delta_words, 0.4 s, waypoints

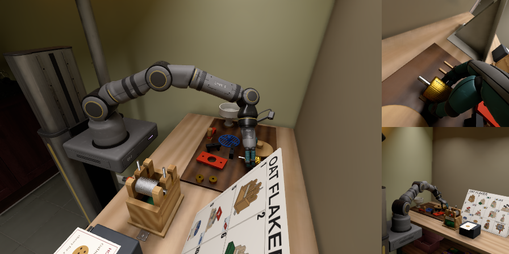R 206 422 476, 20 98 -8, -36 0 -93, 43, tips 13 12 105, 18 66 105, 4 67 105. Base. Camera 453, -1 51 86, 100 2 0

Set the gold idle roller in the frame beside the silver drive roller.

R close 12t500503500i500492500m500492500 B500500500
